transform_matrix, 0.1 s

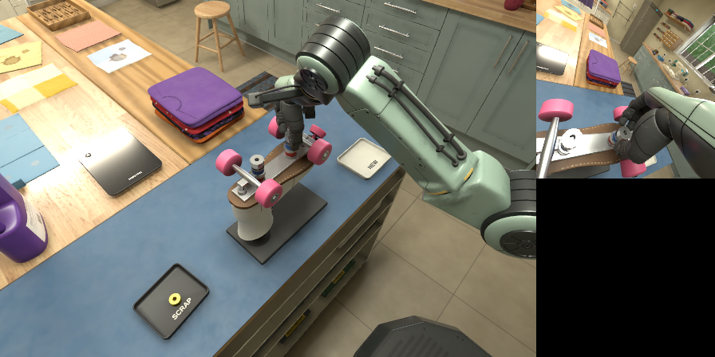R 605 131 264, 0 0 -100, 84 -54 0, 30, tips 19 30 149, 31 80 150, 8 79 150, -13 49 71. Camera 269 484 704, 49 -42 -76, -68 -74 -3
matrix: 0.542 0.840 -0.004 0.605 0.840 -0.542 -0.001 0.131 -0.003 -0.003 -1.000 0.264; gripper: 0.030; thumb: 0.019 0.030 0.149; index: 0.031 0.080 0.150; middle: 0.008 0.079 0.150; ring: -0.013 0.049 0.071

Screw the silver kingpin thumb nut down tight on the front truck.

matrix: 0.223 0.975 -0.003 0.605 0.975 -0.223 -0.003 0.130 -0.003 -0.003 -1.000 0.264; gripper: 0.033; index: 0.031 0.081 0.150; middle: 0.008 0.082 0.150; ring: -0.013 0.049 0.077
